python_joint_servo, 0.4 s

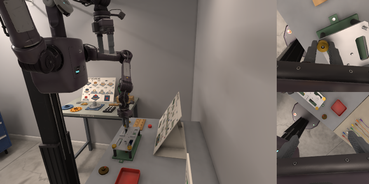R joints 170 31 -121 116 -81 65 125, 333 -137 606, 0 0 -100, 59 -81 0, 110. L joints 82 29 -127 108 -52 -19 -144, 341 125 85, 0 0 -100, 78 -63 0, 25. Torso joints 936. Base. Camera 520 -807 622, -8 95 -30, 100 7 -5
right.servo_j([2.962, 0.543, -2.105, 2.031, -1.418, 1.136, 2.177])
right.gripper.move(0.110)
left.servo_j([1.435, 0.507, -2.220, 1.883, -0.911, -0.323, -2.513])
left.gripper.move(0.025)
torso.move(0.936)
base.move(0.000, 0.000, 0.000)

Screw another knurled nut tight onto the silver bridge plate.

right.servo_j([2.963, 0.544, -2.103, 2.033, -1.418, 1.137, 2.179])
left.servo_j([1.417, 0.520, -2.195, 1.878, -0.930, -0.327, -2.427])
left.gripper.move(0.040)
